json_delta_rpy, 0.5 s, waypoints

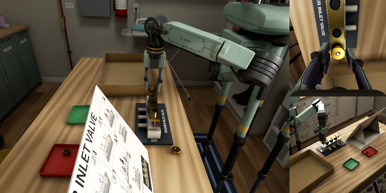R 574 139 1007, 0 0 -100, 100 -6 0, 36. Base. Camera 638 844 1383, -4 -85 -52, -100 2 4

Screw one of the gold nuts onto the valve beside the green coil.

{"arm": {"position": {"x": -0.3, "y": 0.2, "z": -0.1}, "rotation": {"roll": 0.0, "pitch": -0.4, "yaw": 63.0}}}
